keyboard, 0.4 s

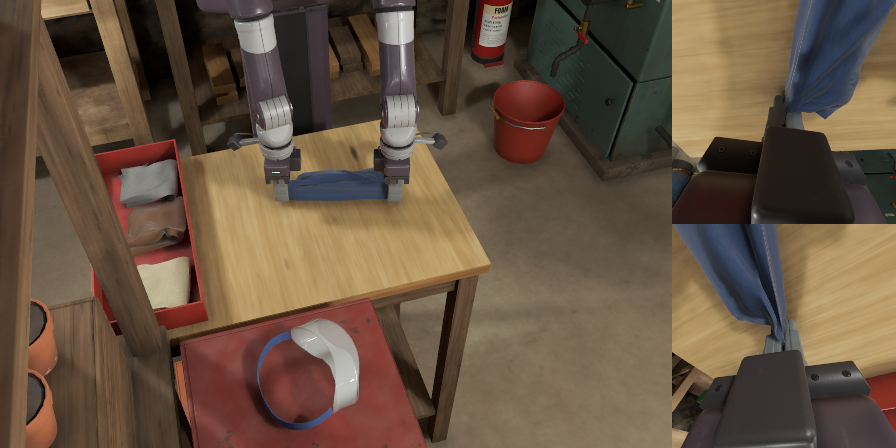R -145 1055 1061, 0 100 1, -1 1 -100, 8. L 96 1055 1054, -1 100 0, 1 0 100, 6. Base. Camera 1874, -2 74 68, 100 3 0

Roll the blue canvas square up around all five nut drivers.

R> f1 L> f1 z5
